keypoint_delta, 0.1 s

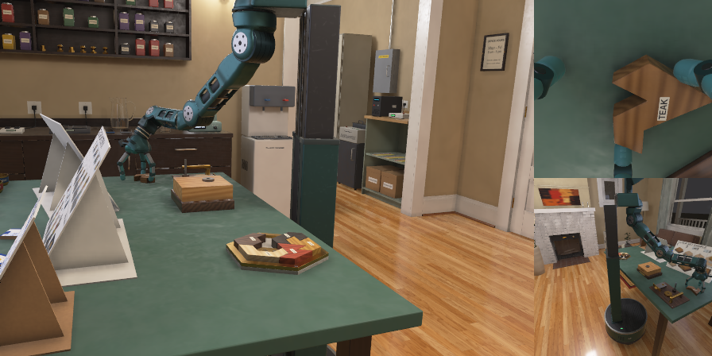R -489 362 1754, 0 100 0, 87 0 50, 101, tips 0 -61 152, 48 28 153, -52 30 152. Base. Camera 386, 1 20 98, 100 -3 0

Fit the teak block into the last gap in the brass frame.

R500498500513500508487500493t500500500i493496500m508495500 B500500500
